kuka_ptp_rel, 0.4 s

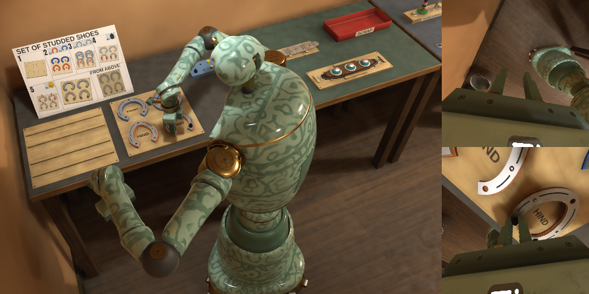R joints 94 26 -101 112 -127 94 41, 407 -73 36, 1 1 -100, 31 -95 0, 14. L joints 118 90 -109 128 127 -111 51, 343 400 126, 0 0 -100, -38 -93 1, 35. Torso joints 314. Base. Camera -225 915 1303, 25 -59 -77, -92 -38 -1

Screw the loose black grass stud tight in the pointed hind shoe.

R: PTP_REL {A1 -5.59, A2 0.49, A3 6.30, A4 -0.26, A5 -6.38, A6 7.64, A7 40.42}
R: GRIP(7.6)
L: PTP_REL {A1 0.01, A2 -0.05, A3 0.01, A4 0.03, A5 0.02, A6 -0.02, A7 0.09}
